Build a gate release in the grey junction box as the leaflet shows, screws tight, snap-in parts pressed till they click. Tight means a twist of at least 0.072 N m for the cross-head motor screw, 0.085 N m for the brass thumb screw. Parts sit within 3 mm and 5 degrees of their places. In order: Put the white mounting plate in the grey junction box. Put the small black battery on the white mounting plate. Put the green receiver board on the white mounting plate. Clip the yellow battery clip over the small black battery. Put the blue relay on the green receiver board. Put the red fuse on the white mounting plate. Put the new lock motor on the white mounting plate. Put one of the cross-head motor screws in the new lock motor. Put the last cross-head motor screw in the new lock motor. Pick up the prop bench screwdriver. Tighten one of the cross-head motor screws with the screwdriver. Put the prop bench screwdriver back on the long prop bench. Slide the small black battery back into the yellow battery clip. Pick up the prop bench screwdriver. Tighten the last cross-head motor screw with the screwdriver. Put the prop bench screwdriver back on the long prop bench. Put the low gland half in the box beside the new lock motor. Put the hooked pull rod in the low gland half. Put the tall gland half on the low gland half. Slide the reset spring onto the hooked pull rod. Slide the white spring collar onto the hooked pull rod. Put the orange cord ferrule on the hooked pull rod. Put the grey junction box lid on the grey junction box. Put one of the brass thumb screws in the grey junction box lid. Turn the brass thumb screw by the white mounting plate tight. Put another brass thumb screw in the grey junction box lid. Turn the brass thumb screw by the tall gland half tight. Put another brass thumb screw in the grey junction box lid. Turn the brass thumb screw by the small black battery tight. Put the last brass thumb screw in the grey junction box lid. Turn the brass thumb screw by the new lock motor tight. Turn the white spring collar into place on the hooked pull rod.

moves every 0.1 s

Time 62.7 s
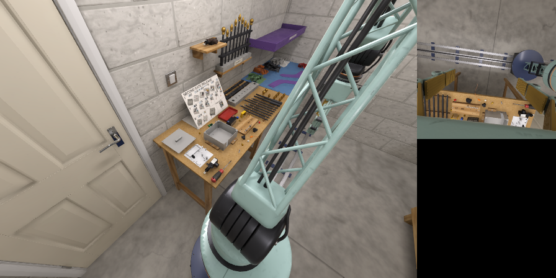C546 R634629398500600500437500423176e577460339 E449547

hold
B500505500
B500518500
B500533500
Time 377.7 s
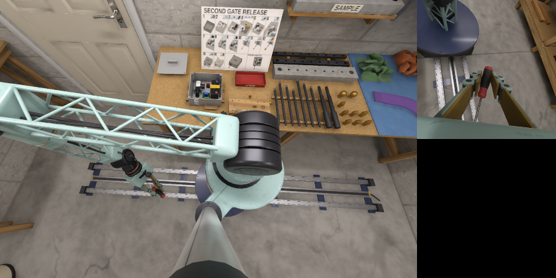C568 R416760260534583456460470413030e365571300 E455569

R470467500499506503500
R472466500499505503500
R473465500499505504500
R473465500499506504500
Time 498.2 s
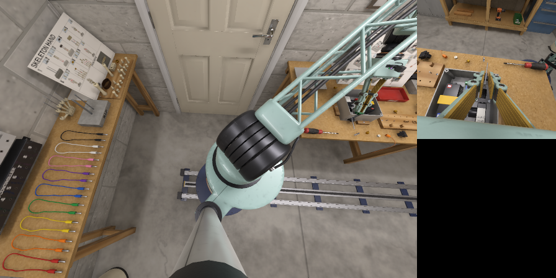C568 R708679367496577436400501508012e645529371 E455569

R500492500
hold
hold
hold
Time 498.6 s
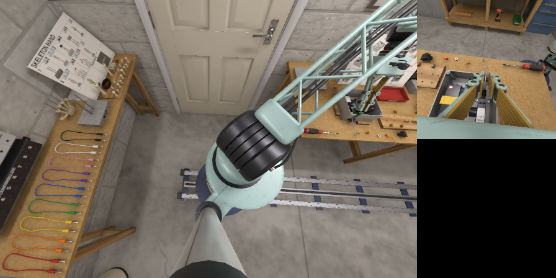C568 R708677367495577436400500508012e645528371 E455569

hold
R504497498501505499500
R509494495503512497540
R520492490506519495540
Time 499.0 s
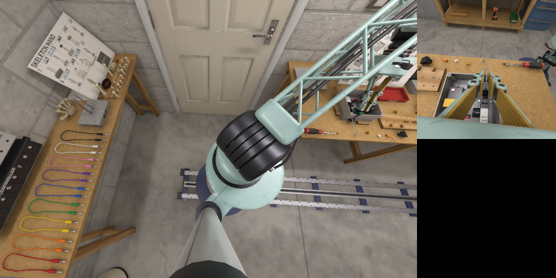C568 R710675366492578438401502516012e647528369 E455569

R530492486507524493540
R540493481507526493534
R545496479508526493500
R548499478508525493500
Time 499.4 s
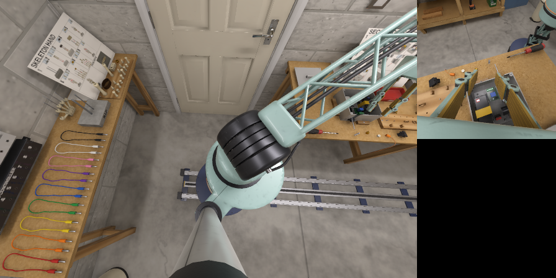C568 R725672359479585451415509551056e658532354 E455569

R549500477507523493500
R549503477506522494500
R549505477506521493500
R549508477506521492500
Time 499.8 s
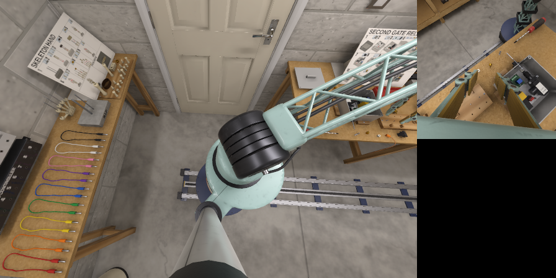C568 R747673349473591468438509578056e670545338 E455569

R548510478506522492500
R548514478507524492500
R546518479508525491500
R540521482508526491500
